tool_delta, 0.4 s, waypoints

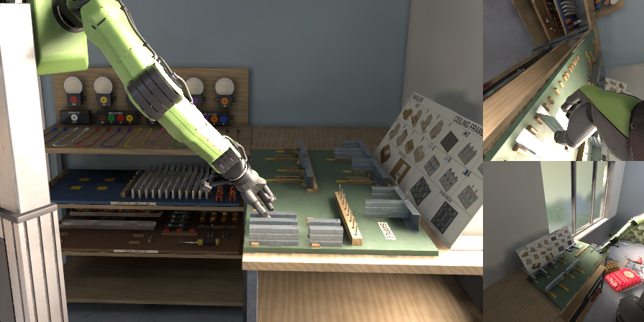R 74 528 1297, 58 78 -25, 17 18 97, 26, tips 15 26 124, 24 67 126, 6 68 125, -10 40 66. Base. Camera 579, 0 28 96, 100 0 0

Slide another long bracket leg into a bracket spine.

R501497503500500500484t500508500i500489500m500491500r500500500 B501500500
